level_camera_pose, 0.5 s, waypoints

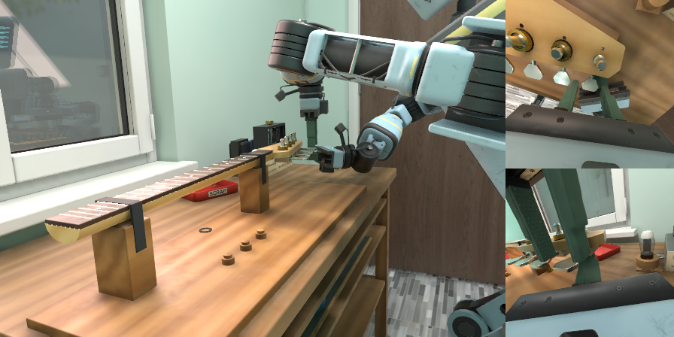R 114 188 1131, -98 -10 -16, -16 -1 99, 0. L 160 148 1115, 1 100 0, 26 0 97, 40. Base. Camera 286, -1 19 98, 100 5 0
R529547533402490484484499599000 L540537529501600500526500597040 B500500500

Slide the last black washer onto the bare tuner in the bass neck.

R529546533402488484484499599000 L527522516508600496471506596040
